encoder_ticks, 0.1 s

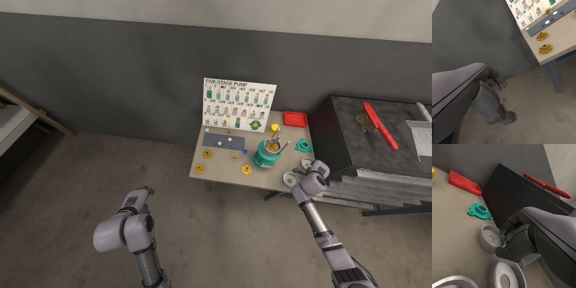R joints -13 29 92 -28 -56 81, 418 -559 818, 19 -27 -94, 53 -78 33, 26, tips 15 29 125, 23 74 126, 5 65 125, -11 40 66, -27 37 60. L joints -15 -8 140 -7 -88 -9, 346 262 915, -1 6 -100, -100 2 1, 59, tips 15 -10 125, 24 -84 126, 5 -84 125, -14 -85 122, -36 -84 109. Torso joints 478. Base. Camera 225 -9 1574, 48 -7 -87, -14 -99 0
1904,2377,3095,1728,1408,2965,26,15,29,125,23,74,126,5,65,125,-11,40,66,-27,37,60,1878,1960,3641,1972,1043,1949,59,15,-10,125,24,-84,126,5,-84,125,-14,-85,122,-36,-84,109,478,0,0,2048

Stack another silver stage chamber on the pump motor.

1909,2373,3078,1716,1409,2977,19,15,35,123,23,72,125,5,62,124,-11,40,65,-27,37,59,1878,1960,3641,1971,1043,1949,60,15,-9,125,24,-84,126,5,-84,125,-14,-85,122,-36,-84,109,478,0,0,2048
